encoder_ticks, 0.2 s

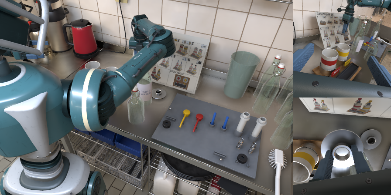R joints 103 38 -113 65 -74 80 29, 581 -297 180, 0 0 -100, -8 -100 0, 37. L joints 67 66 -76 98 -12 45 -94, 498 168 273, 24 -97 -10, -97 -24 -1, 110. Torso joints 508. Base. Camera -400 -401 819, 73 6 -68, 7 -100 0
3217,2476,760,2793,1205,2963,2380,37,2807,2800,1181,3158,1912,2561,978,110,508,0,0,2048

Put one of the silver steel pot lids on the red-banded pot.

3212,2414,776,2794,1207,2966,2421,0,2807,2800,1181,3159,1913,2561,978,110,508,0,0,2048
